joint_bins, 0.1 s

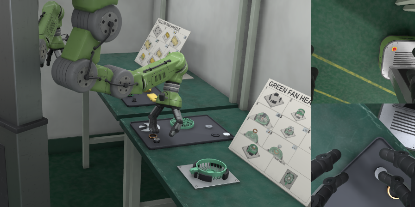R joints 2 -31 88 40 96 165 -8, 373 -243 63, -37 -13 -92, -31 95 -1, 50, tips 19 -37 147, 18 30 146, -18 30 146, -18 -30 146. L joints 35 -21 87 51 110 159 165, 406 426 156, 0 0 -100, 0 -100 0, 126, tips 18 74 147, 18 -74 147, -18 -74 147, -18 74 147. Torso joints 710. Base. Camera -843 -1190 745, 73 59 -35, 64 -76 5

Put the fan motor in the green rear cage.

122 127 131 123 128 128 129 93 128 129 128 128 128 128 128 128 128 128 128 128 128 128 128 128 128 128 128 255 128 128 128 128 128 128 128 128 128 128 128 128 128 128 128 128
